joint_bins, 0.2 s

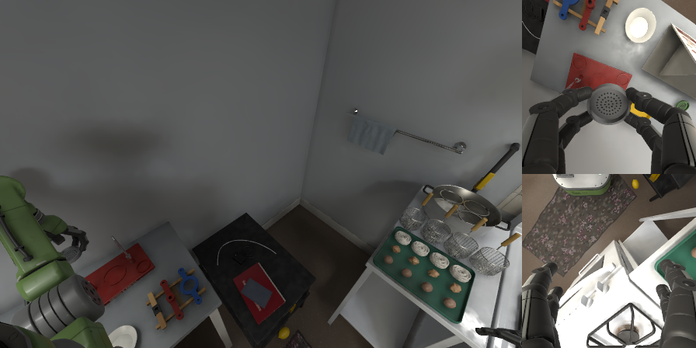R joints 71 -26 88 53 117 152 45, 206 -560 263, 0 0 -100, 100 1 0, 126, tips 18 -74 147, 18 74 147, -18 74 147, -18 -74 147. L joints 52 15 65 37 72 -162 1, 391 594 322, 0 0 -100, -94 33 0, 39, tips 18 28 146, 18 -28 146, -18 -29 146, -18 28 146. Torso joints 834. Base. Head 3 40. Camera 117 6 891, 76 4 -65, 5 -100 0

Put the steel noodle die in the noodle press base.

128 127 131 127 127 130 126 255 128 128 128 128 128 128 128 128 128 128 128 128 133 126 118 127 94 167 89 50 128 128 128 128 128 128 128 128 128 128 128 128 126 128 128 128 128 128
